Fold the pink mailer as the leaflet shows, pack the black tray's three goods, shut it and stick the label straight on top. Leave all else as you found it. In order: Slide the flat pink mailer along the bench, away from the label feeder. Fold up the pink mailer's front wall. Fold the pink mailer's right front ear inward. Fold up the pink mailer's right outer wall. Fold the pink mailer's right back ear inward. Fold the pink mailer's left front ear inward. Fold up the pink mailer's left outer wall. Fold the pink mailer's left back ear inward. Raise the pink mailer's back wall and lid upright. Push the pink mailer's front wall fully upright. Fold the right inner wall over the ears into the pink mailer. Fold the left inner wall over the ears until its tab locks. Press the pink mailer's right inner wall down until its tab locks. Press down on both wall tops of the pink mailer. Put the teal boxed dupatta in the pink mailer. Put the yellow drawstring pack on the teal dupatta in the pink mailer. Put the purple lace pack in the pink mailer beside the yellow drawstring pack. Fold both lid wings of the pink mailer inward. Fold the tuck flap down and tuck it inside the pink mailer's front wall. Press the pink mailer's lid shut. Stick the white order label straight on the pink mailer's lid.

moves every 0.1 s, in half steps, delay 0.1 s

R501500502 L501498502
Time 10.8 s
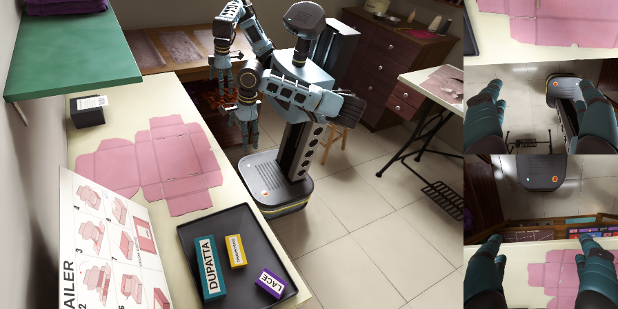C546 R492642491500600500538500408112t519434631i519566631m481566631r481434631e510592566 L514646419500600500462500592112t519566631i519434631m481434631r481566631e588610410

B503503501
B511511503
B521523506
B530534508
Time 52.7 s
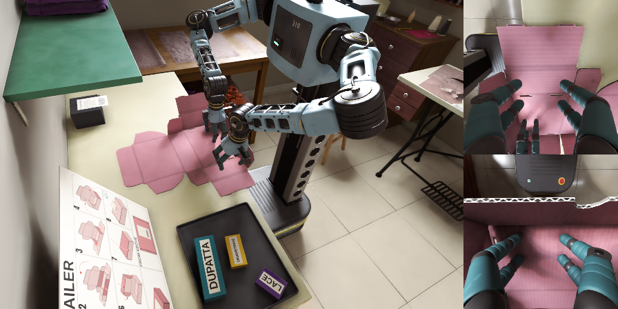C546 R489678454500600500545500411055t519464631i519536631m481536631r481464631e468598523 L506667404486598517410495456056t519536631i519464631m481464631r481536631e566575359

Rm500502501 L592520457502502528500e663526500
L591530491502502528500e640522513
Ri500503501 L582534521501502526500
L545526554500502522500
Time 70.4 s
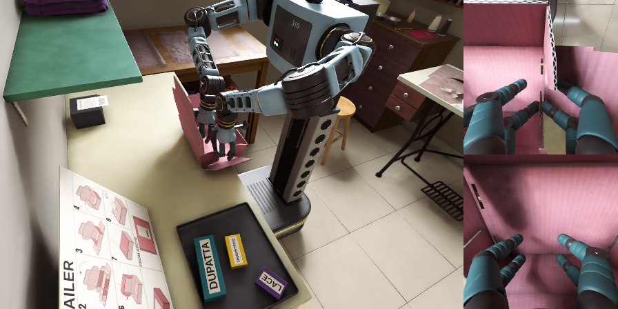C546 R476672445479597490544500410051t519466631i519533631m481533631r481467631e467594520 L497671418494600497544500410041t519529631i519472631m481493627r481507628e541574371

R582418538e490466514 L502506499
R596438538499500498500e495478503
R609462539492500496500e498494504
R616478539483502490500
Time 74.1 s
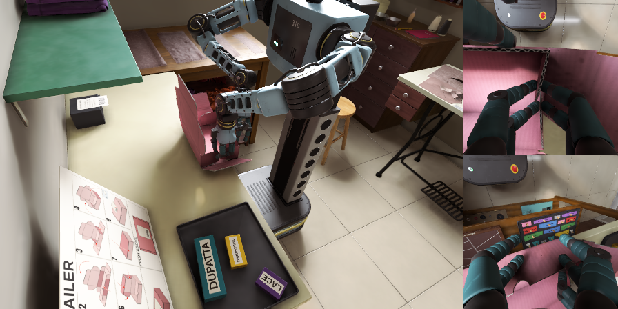C546 R512671444495589456536460416056t519464631i519536631m481537631r481465631e469602527 L497672418494600497544500410000t518503628i519489629m481493627r481507628e541574371

L501506502
R502500506502500499500m500501500 L501508502
R510498532512494497500m500500501
R516498559525488495500
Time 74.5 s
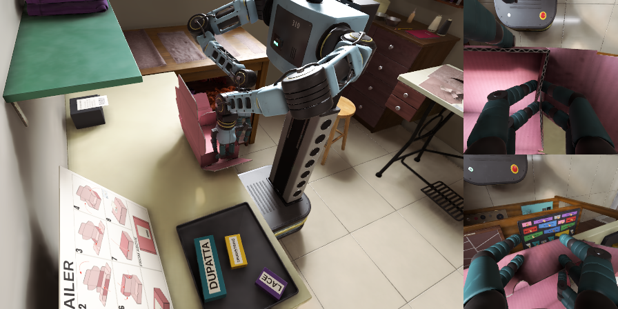C546 R512671444495590456536460416056t519464631i519536631m481537631r481465631e469602527 L497672418494600497544500410000t518503628i519490628m481493627r481507628e541575371

R509498574530486494500m500499500
R497500573527488494500
R483500570524490496500m500499500 L502506499
R481500564521490495500e488464532
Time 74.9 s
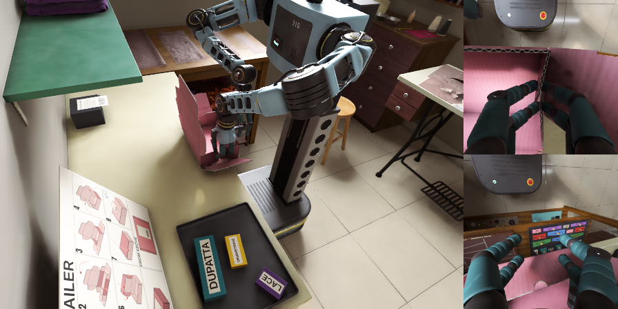C546 R514671455500595469541471413056t519464631i519536631m481537631r481465631e468598530 L497672418494600497544500410000t518503627i519490628m481493627r481507628e541575371

R484498545515494497500e494474519
hold
hold
hold
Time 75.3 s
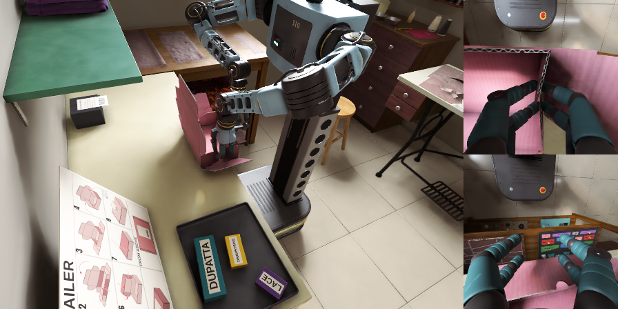C546 R511671464503597478544478413056t519464631i519536631m481536631r481465631e466594535 L497672418494600497544500410000t518503627i519490628m481493627r481507628e541575371

hold
Rt500498501i500502501m500501501r500498501
Rt500491502i500509502m500509502r500491502
Rt500482502i500519502m500519502r500480502
Rt500475500i500525500m500526500r500474500
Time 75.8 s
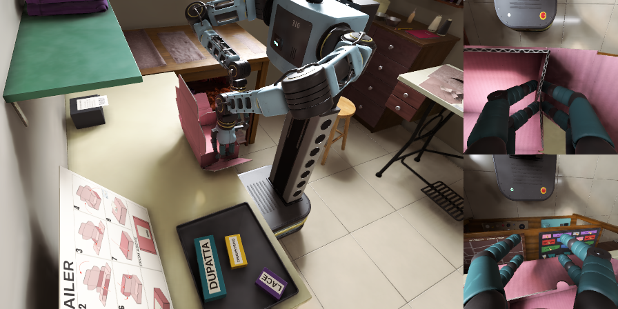C546 R511671464503598478544479413061t519461632i519538632m481538632r481462632e466594534 L497672418494600497544500410000t518503627i519490628m481493627r481507628e541575371

Ri500523498m500522498r500477499
R501500502t500487498r500486498
Ri500507498
Rm500503499
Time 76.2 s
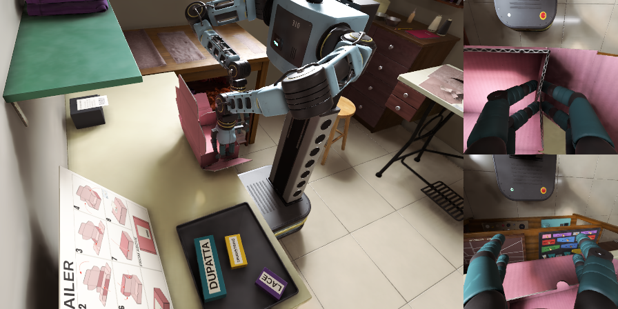C546 R511671464503598478544479413111t519437632i519564632m481563632r481436632e466594534 L497672418494600497544500410000t518503627i519490628m481493627r481507628e541575371

hold
R493502515t500512500i500488500m500489500r500511500
R478504542
R464506568i500488500m500489500r500511500 L502504499
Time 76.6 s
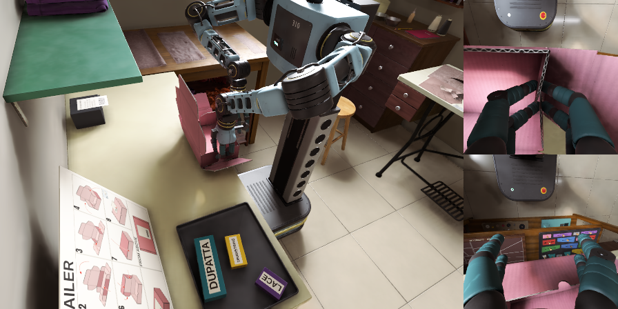C546 R510671465503598478544479413104t519440632i519561632m481561632r481439632e466594535 L497672418494600497544500410000t518503627i519490628m481493627r481507628e541575371

R457506583t500509499i500490499m500490499r500510499
R455506587t500510499i500489499m500490499r500510499
R455506587498500497500t500511495i500489494m500490496r500510496
R457504585495500496500t500512488i500487488m500489489r500511489
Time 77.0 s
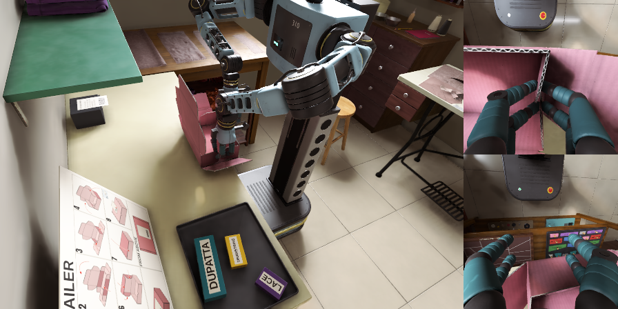C546 R503672479504597478544478413078t519453631i519547631m481548631r481452631e468590551 L497672418494600497544500410000t518503627i519490628m481493627r481507628e541575371

R457502585493500493500t500509489i500493491m500487487r500514485
R458500584491500494500t500505492i500495492m500494491r500506491
R457496583490500492500t500506494i500494493m500494493r500506493e587478613
R457494583490500492500t500502499i500496499m500498500r500502500
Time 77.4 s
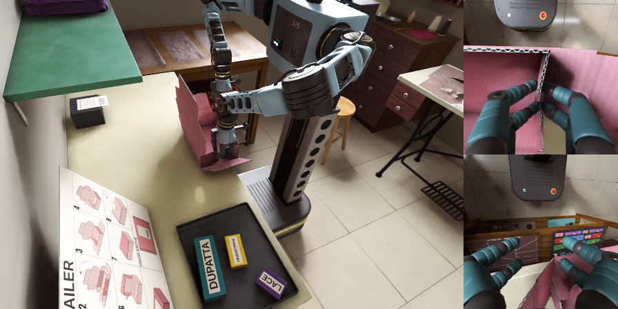C546 R495673494508596473543472414057t519464619i519537620m481536620r481465619e478584572 L497672418494600497544500410000t518503627i519490628m481493627r481507628e541575371

R457490585491500494500t500509497i500486496m500486496r500514496
R456490584491500494500t500503499i500496499m500495499r500505499
R455488579491500494500t500508496i500487495m500487495r500513495
R445490569490500492500t500500499i500501499m500501499r500500499
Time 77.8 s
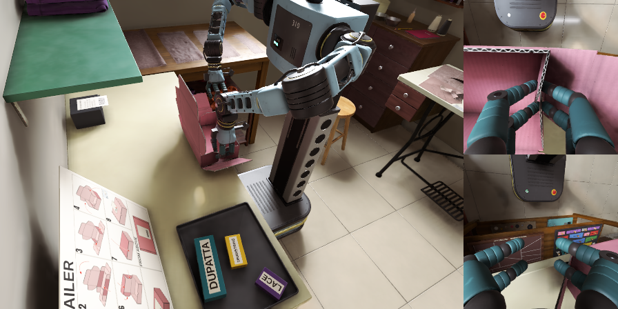C546 R487671508512594467542465416041t519471616i519528617m481527617r481473617e494581589 L497672418494600497544500410000t518503627i519490628m481493627r481507628e541575371

R432490549492500491500t500497500i500505499m500505499r500494500
R420492521490500492500t500495501r500492501
R416494490491500494500r500494500
R415496468491500494500
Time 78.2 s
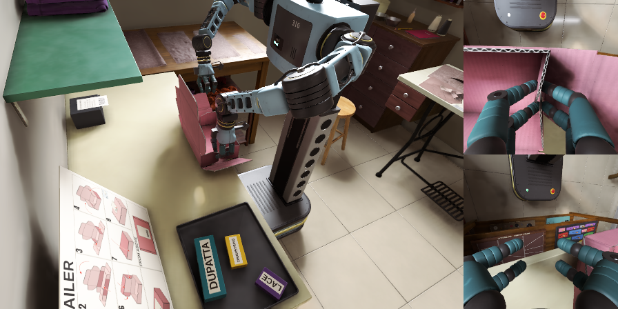C546 R475670516516591461540458418045t519469616i519530616m481530616r481470616e501579593 L497672418494600497544500410000t518503627i519490628m481493627r481507628e541575371

R416498456491500494500
R422500447490500492500
R434504436490500492500
R460500431488502493500
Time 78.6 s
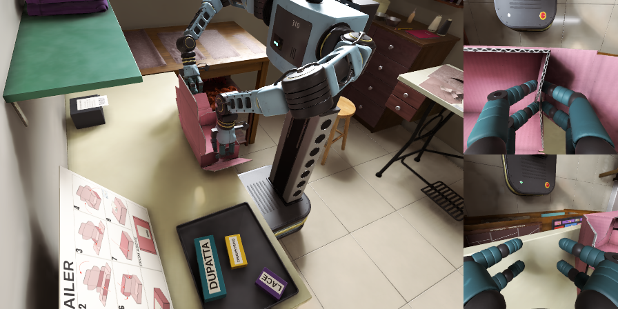C546 R461669508521587456538452421047t519468616i519532616m481531616r481468616e490580586 L497672418494600497544500410000t518503627i519490628m481493627r481507628e541575371

R489488435484502494500
R515474434480502492500
R533466429476500490500e484498484
R541466421476500490500e485504481
